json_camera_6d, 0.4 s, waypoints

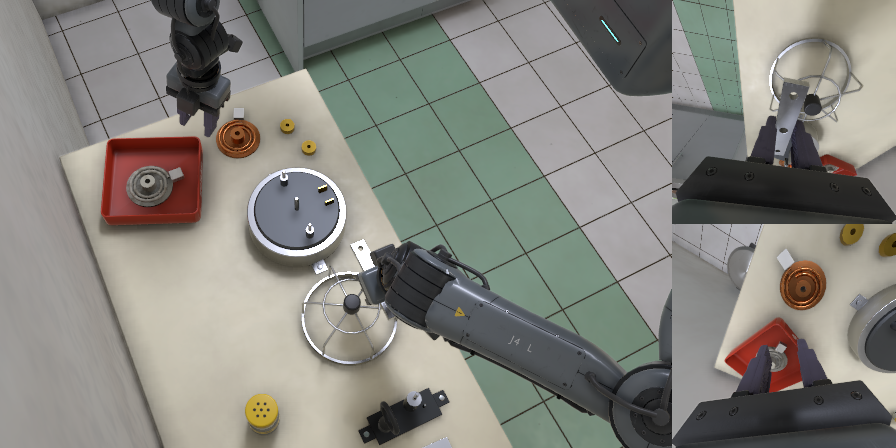R -243 -181 1279, -17 47 87, 90 43 -5, 38. L 66 87 1147, -18 10 98, -90 38 -21, 24. Base. Camera 1219, 4 -42 -91
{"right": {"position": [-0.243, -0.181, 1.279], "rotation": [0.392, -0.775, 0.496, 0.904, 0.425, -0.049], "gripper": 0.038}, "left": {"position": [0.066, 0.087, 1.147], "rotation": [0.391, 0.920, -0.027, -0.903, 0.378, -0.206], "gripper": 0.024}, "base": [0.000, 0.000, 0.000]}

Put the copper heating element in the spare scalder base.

{"right": {"position": [-0.188, -0.197, 1.338], "rotation": [0.008, -0.906, 0.423, 0.998, 0.033, 0.050], "gripper": 0.038}, "left": {"position": [0.066, 0.087, 1.147], "rotation": [0.391, 0.920, -0.027, -0.902, 0.378, -0.208], "gripper": 0.000}, "base": [0.000, 0.000, 0.000]}
